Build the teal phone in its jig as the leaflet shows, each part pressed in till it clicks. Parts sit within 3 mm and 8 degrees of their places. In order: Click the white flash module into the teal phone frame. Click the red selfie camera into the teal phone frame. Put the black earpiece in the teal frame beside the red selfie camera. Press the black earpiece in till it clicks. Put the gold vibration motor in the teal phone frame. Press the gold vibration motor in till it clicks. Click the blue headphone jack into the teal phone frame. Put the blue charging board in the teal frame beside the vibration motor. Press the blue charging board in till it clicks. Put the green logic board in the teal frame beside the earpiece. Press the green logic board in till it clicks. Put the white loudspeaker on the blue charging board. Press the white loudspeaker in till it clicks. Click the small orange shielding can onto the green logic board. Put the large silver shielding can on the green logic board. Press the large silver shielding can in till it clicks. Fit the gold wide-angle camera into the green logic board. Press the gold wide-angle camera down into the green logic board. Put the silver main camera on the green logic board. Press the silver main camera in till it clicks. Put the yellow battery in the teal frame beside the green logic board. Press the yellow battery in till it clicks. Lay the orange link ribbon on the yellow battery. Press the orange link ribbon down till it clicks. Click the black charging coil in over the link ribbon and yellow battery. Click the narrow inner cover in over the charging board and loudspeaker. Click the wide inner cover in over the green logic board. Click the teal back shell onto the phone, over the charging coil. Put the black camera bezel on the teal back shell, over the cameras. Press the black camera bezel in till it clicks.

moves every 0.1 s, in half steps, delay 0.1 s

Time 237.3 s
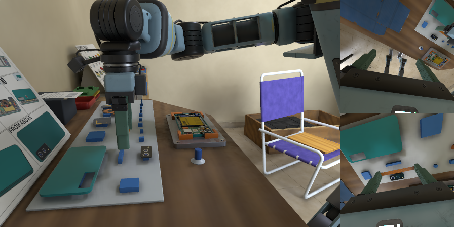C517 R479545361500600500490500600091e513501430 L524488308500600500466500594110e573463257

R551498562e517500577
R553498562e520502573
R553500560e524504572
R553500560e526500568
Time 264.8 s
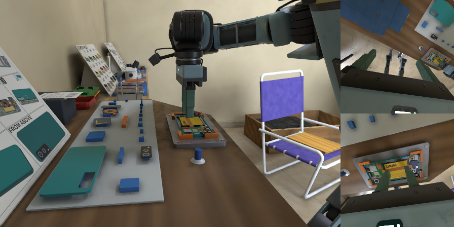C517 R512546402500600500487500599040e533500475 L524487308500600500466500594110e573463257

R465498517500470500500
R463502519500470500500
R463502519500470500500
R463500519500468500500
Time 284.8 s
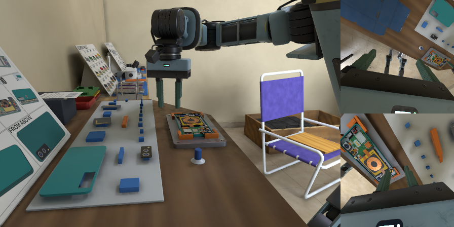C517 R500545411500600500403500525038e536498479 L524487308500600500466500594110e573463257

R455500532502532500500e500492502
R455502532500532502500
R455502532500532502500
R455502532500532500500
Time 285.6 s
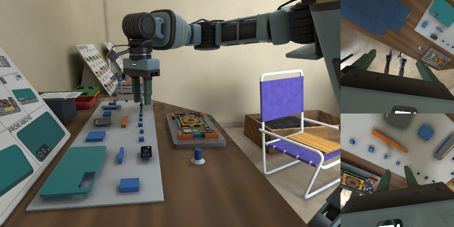C517 R480545425500600500427500568038e535497478 L524488308500600500466500594110e573463257

R455502532500532502500
R453500534500532500500
R453500534500532500500
R455500532502532502500
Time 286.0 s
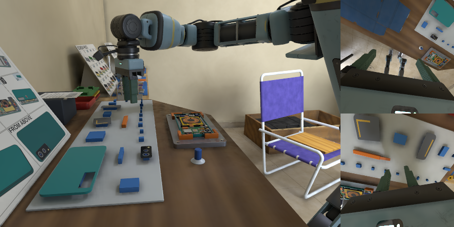C517 R468546434501600500449501586038e532498476 L524487308500600500466500594110e573463257

R457502532502534502500
R455502532500534500500
R454502530500530500500
R462508527500526502500e482494479
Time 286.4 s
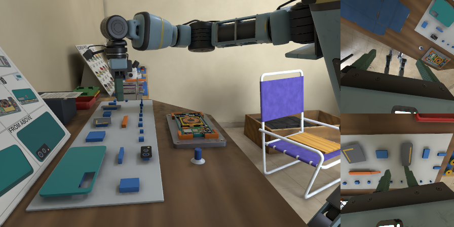C517 R460546440500600500470500595038e529498471 L524487308500600500466500594110e573463257

R470512523500522502500
R477518516500516502500
R487524509502508500500
R494522504502504500500
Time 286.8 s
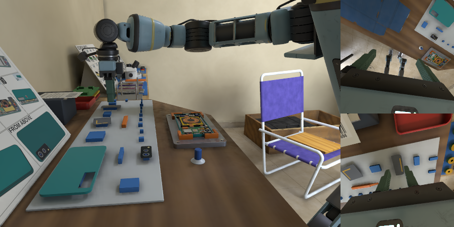C517 R451548446500600500489500599038e525498467 L524487308500600500466500594110e573463257

R498516500
hold
hold
hold
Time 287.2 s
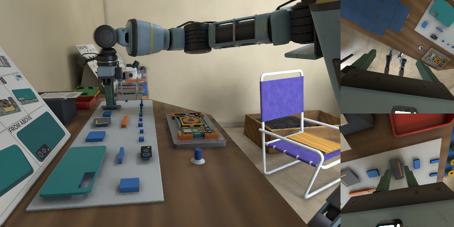C517 R451552446500600500491500600038e525499466 L524487308500600500466500594110e573463257

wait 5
R500502500
hold
R500502500
R500504500
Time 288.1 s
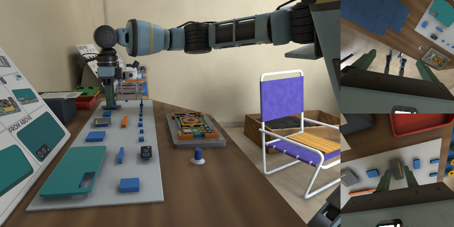C517 R451552446500600501491499600038e525499466 L524488308500600500466500594110e573463257

R502506500
R502506500
R500504500498500500500
R500504500
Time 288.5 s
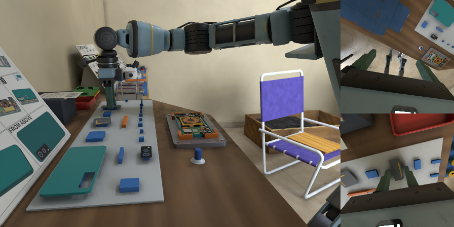C517 R451553446500600501491499600038e525500466 L524488308500600500466500594110e573463257

hold
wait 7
R500500500500500500497
hold
hold
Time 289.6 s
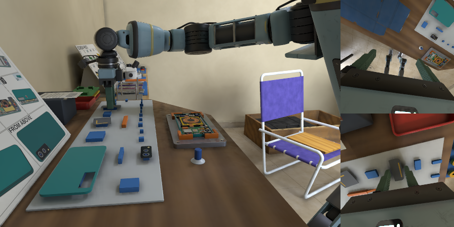C517 R451554446500600500491500600038e525500466 L524488308500600500466500594110e573463257

R500500500500500500497
hold
R500500500500500500497
hold
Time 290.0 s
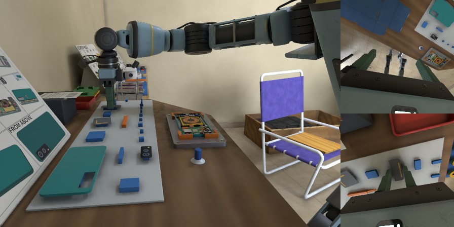C517 R451554446500600500491500600032e525500466 L524488308500600500466500594110e573463257

R500500498500500500497
hold
R500500500
hold
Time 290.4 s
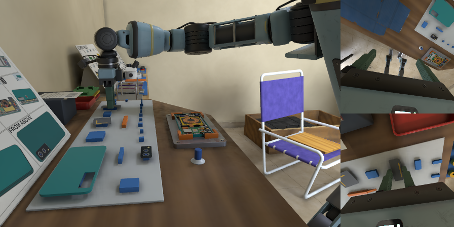C517 R451554446500600500491500600028e525500466 L524488308500600500466500594110e573463257

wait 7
R500494500
R500488500
R504478498
R509472493
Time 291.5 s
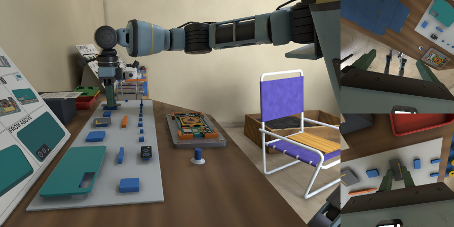C517 R451552446500600500491500600028e525499466 L524488308500600500466500594110e573463257

R523472486
R541476481
R558486471
R569494464
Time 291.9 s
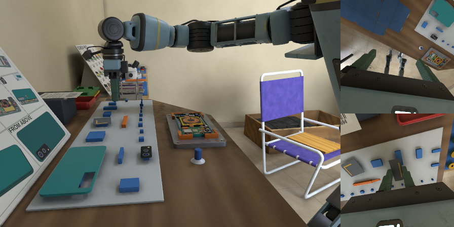C517 R458546443500600500491500600028e528498471 L524488308500600500466500594110e573463257

R575498464
R575498464
R575498462e529492530
R577498459e524490524
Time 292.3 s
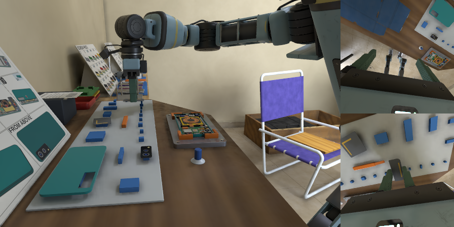C517 R474545434499600500491500600028e536498479 L524488308500600500466500594110e573463257

R575498460e520494518
R575498460e517494517
R575496460
R575494460
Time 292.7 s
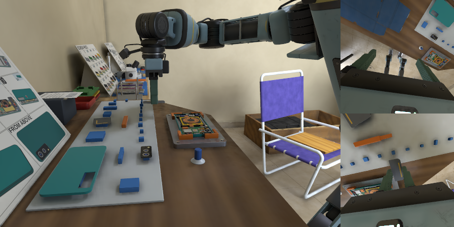C517 R491545426499600500491500600028e540496484 L524488308500600500466500594110e573463257

R575496460
R573500462
R562506469
R550512474
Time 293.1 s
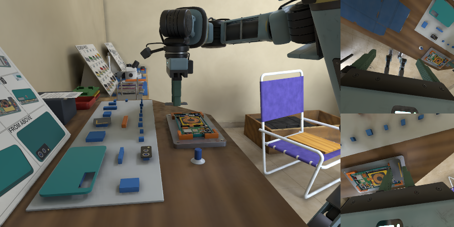C517 R507544417500600500491500600028e542496485 L524487308500600500466500594110e573463257

R535518481
R519522490
R508520495
R502516498
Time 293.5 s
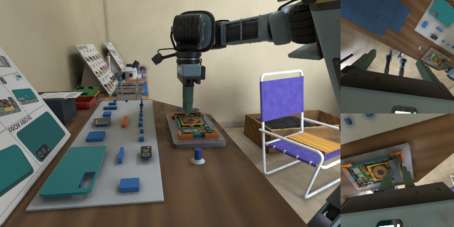C517 R513548414500600500491500600028e542497485 L524488308500600500466500594110e573463257

R500508500
hold
hold
R500500500
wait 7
R500502500
R500504498
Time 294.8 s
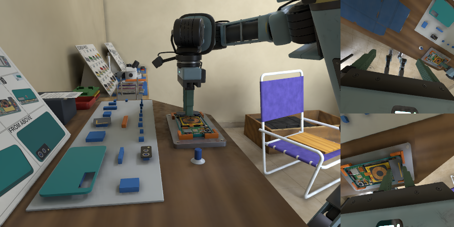C517 R513550414500600500491500600028e542497485 L524488308500600500466500594110e573463257

hold
R500502500
R500502500
hold
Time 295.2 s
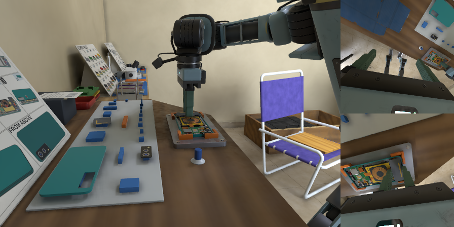C517 R513551413500600500491500600028e542498485 L524488308500600500466500594110e573463257

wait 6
R500500500502500500505
hold
R500500500500500500500
hold
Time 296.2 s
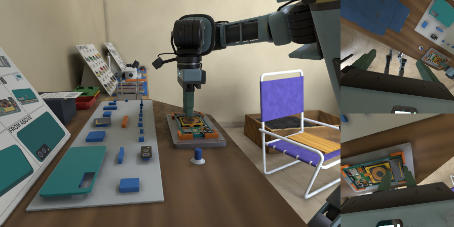C517 R513551413500600501491499600033e542498485 L524488308500600500466500594110e573463257

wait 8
R500498500
R500496500
R500494500
hold
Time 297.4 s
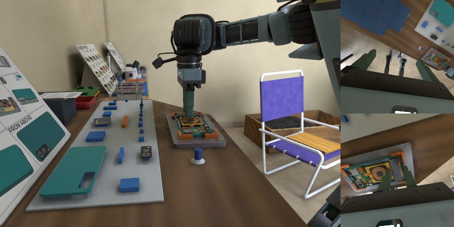C517 R514550413500600500491500600033e542498485 L524488308500600500466500594110e573463257

hold
R498500500
R498500500500500500474
hold
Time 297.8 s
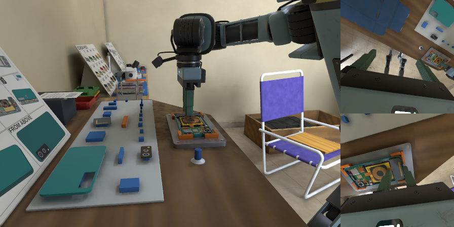C517 R513550413500600500491500600033e542498485 L524488308500600500466500594110e573463257

hold
hold
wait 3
R500502500
hold
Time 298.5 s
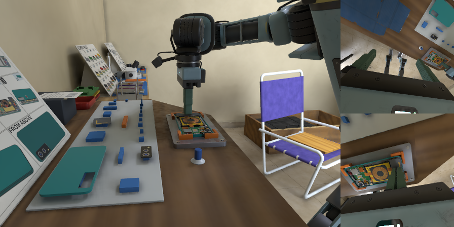C517 R513550413500600500491500600004e542498485 L524488308500600500466500594110e573463257

R500502500
R500502500
R500504500
hold
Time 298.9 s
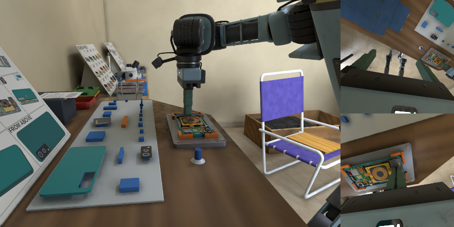C517 R513550413500600500491500600004e542498485 L524488308500600500466500594110e573463257

hold
R500502500
hold
R500504500
hold
hold
R500504500
hold
hold
R500506500
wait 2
R500508500
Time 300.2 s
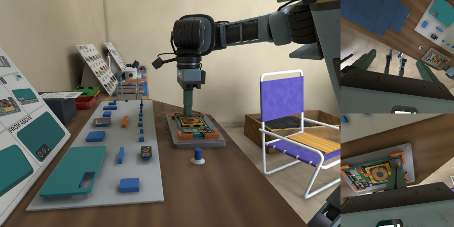C517 R513551413500600500491500600004e542498485 L524487308500600500466500594110e573463257

hold
hold
R500510500
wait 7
R500504500
R500496500
R496484500
R490472499500500500540
R474472496500498500540
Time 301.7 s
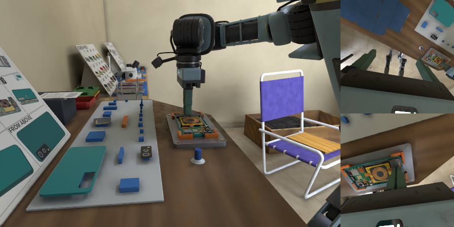C517 R513549413500600500491500600004e542498485 L524488308500600500466500594110e573463257

R457480494500496500540
R437490493500494500540e474498478
R423498494500494502530
R419502495500494502500
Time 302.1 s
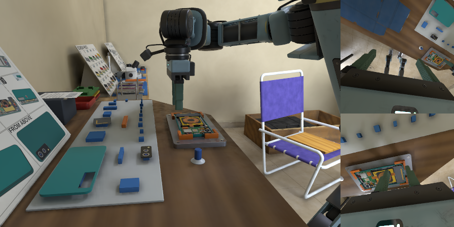C517 R504545412500600500488500599050e538497481 L524488308500600500466500594110e573463257

R419504495500494500500
R417504495500494500500
R415504493500494502500
R415502493500494502500
